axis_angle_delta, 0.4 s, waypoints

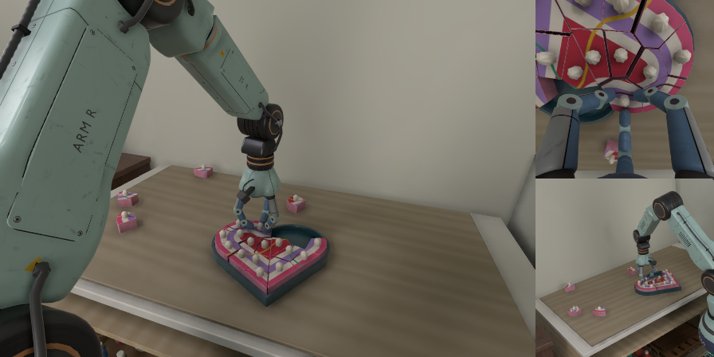R 109 -504 59, 0 -1 -100, 97 -24 1, 31, tips 0 -24 145, 20 12 145, -20 12 145. Base. Camera -280 -14 452, 55 -73 -40, -79 -61 2

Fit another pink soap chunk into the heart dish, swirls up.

position: 3.0 1.0 2.0; gripper: 3.7; thumb: 0.0 -0.4 0.1; index: 0.4 0.3 0.1; middle: -0.4 0.2 0.1
base: 0.0 0.0 0.0
